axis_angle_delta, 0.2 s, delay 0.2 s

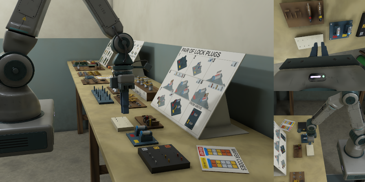R 410 -79 68, 0 -16 -99, 1 -99 16, 12. Camera 205 -948 331, 27 94 -22, 96 -27 0

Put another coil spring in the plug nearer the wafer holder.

position: -1.2 3.9 -2.9; rotation: 1.00 0.00 0.00 6.1
